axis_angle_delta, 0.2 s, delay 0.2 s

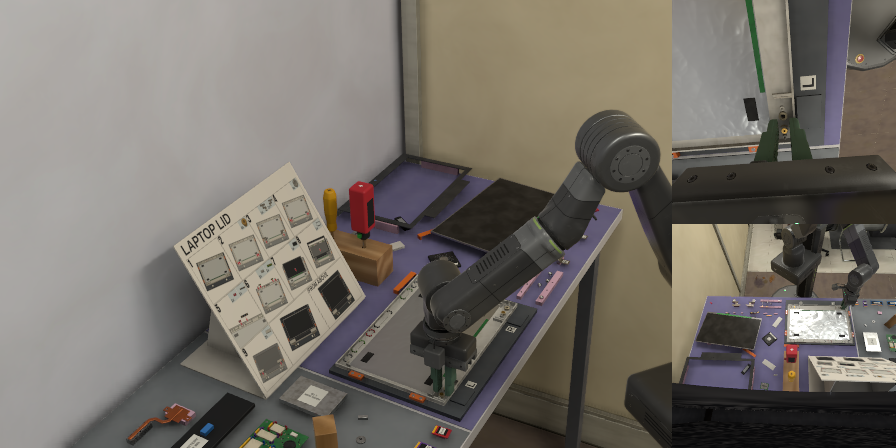R 220 489 31, 0 0 -100, -79 -62 0, 13. Base. Camera -906 1013 1142, 82 -25 -52, -33 -94 -7

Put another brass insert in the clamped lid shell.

position: 0.0 0.5 0.4; rotation: 0.91 0.39 0.13 0.1
